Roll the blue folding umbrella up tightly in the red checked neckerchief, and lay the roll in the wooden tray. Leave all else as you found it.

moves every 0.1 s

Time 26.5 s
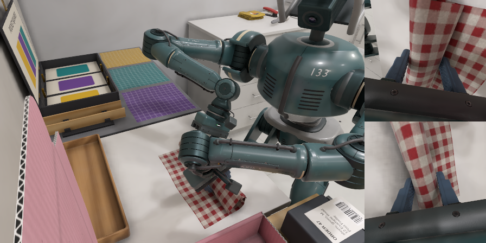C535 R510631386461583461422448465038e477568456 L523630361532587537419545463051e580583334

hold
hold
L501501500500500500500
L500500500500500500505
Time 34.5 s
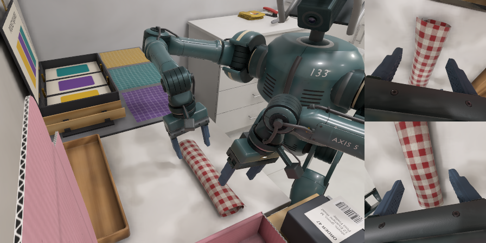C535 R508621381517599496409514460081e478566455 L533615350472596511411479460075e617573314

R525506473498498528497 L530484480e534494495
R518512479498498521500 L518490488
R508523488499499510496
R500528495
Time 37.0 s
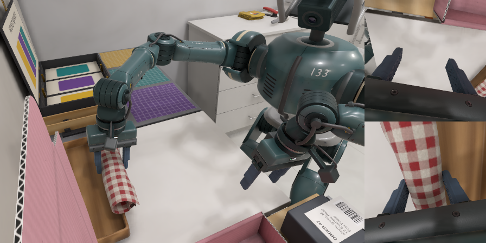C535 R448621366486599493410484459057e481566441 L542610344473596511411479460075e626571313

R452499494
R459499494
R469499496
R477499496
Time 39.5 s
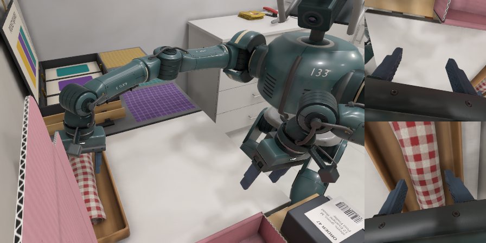C535 R432622365484598493410482459065e487573428 L542610344473596511411479460075e626571313

R518469510
R527477514
R534480517
R541478520
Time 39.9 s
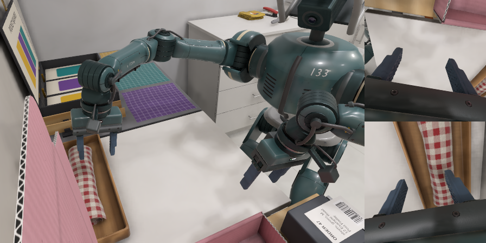C535 R444612371483598492410482459065e482564442 L542610344473596511411479460075e626571313

R542479521501500499500
R533484517
R522490510
R511496504
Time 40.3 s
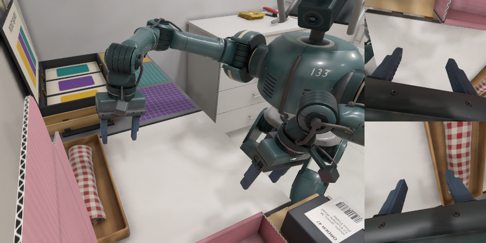C535 R457605377484598493410482459065e480559453 L542610344473596511411479460075e626572313

hold
hold
hold
hold
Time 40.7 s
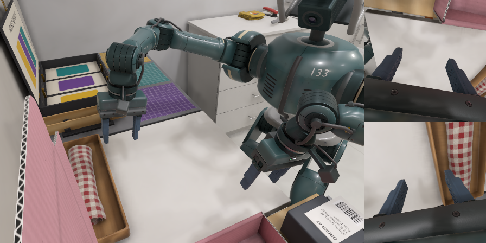C535 R457605377484598493410483459065e480559453 L542610344473596511411479460075e626571313

hold
hold
hold
hold
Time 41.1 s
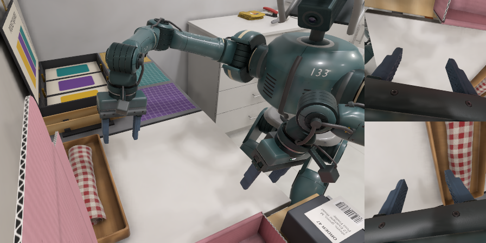C535 R457605377484598493410483459065e480559453 L542610344473596511411479460075e626571313

hold
hold
hold
hold
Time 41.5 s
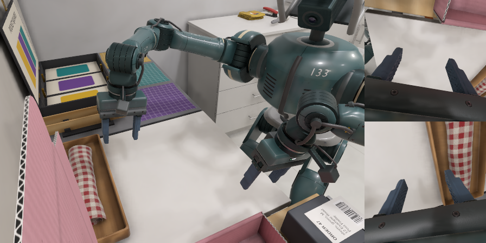C535 R457605377484598493410483459065e480559453 L542610344473596511411479460075e626571313

done
